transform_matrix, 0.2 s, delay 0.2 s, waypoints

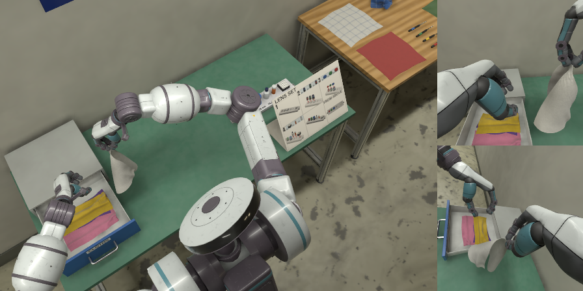R 693 113 441, 0 -1 -100, 63 78 0, 0, tips 24 55 150, 30 74 153, 7 56 152. L 663 282 358, 22 -47 -85, -97 -20 -14, 40, tips 21 -28 153, 30 -88 155, 6 -88 155. Base. Camera -260 201 1742, 46 -27 -85, -57 -82 -5
right matrix: -0.778 0.628 0.001 0.693 0.628 0.778 -0.006 0.113 -0.004 -0.004 -1.000 0.441; gripper: 0.000; thumb: 0.024 0.055 0.150; index: 0.030 0.074 0.153; middle: 0.007 0.056 0.152
left matrix: 0.110 -0.969 0.221 0.663 -0.859 -0.205 -0.470 0.282 0.501 -0.138 -0.855 0.358; gripper: 0.040; thumb: 0.021 -0.028 0.153; index: 0.030 -0.088 0.155; middle: 0.006 -0.088 0.155
base: 0.000 0.000 0.000

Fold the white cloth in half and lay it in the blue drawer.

right matrix: -0.891 0.455 -0.004 0.716 0.455 0.891 -0.008 0.069 0.000 -0.009 -1.000 0.442; thumb: 0.023 0.061 0.148; index: 0.030 0.068 0.151; middle: 0.007 0.054 0.151
left matrix: 0.153 -0.942 0.299 0.679 -0.777 -0.301 -0.553 0.239 0.611 -0.148 -0.778 0.349; thumb: 0.021 -0.029 0.154; index: 0.030 -0.088 0.154; middle: 0.006 -0.089 0.155
